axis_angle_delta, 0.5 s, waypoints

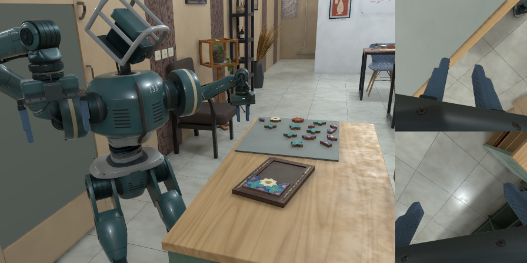R 412 -291 1153, 0 0 -100, 0 100 0, 110. L -49 570 905, 0 2 -100, -37 -93 -2, 32. Base. Camera 1202 -369 1384, -83 46 -32, 50 87 -5

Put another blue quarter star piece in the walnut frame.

right position: 0.0 0.0 0.0
left position: -12.7 3.3 0.3; rotation: 0.01 0.05 -1.00 12.0
base: 0.0 0.0 0.0
